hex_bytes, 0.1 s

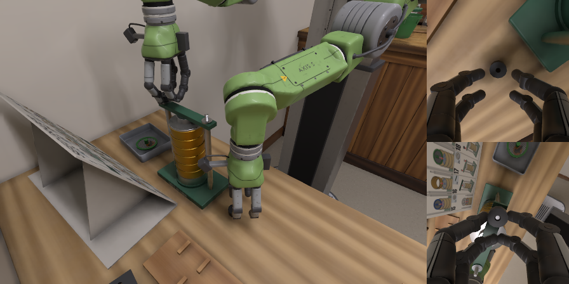R -101 226 476, 0 100 0, 37 0 93, 24, tips 18 -20 146, 18 20 146, -18 5 142, -18 -7 142. L 52 422 329, 0 100 0, -5 0 100, 38, tips 19 27 147, 18 -27 147, -18 -27 146, -18 27 147. Camera 464, -2 60 80, 100 3 0

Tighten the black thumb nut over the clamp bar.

8047D17F87EC7FCAEFEE0800800800800800800800800800800800800800800800800800800B2A800800800800800800800800800800800800
